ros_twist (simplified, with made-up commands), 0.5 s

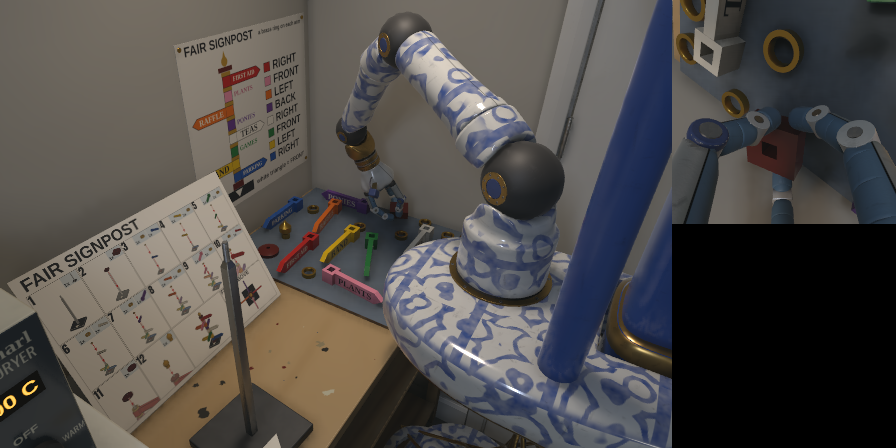R 399 -333 53, -42 -20 -89, 91 -12 -40, 36, tips 0 -12 147, 10 7 148, -47 25 147. Base. Camera -40 668 715, 44 -71 -54, -85 -53 1

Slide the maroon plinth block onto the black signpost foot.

twist: {linear: {x: 0.031, y: 0.221, z: 0.139}, angular: {x: -0.01, y: 0.00, z: -0.11}}
gripper: {position: 0.021}
thumb: {thumb_x: 0.000, thumb_y: 0.000, thumb_z: 0.000}
index: {index_x: 0.000, index_y: 0.000, index_z: 0.000}
middle: {middle_x: 0.000, middle_y: 0.000, middle_z: 0.000}
cmd_vel: {linear: {x: 0.000, y: 0.000}, angular: {z: 0.000}}
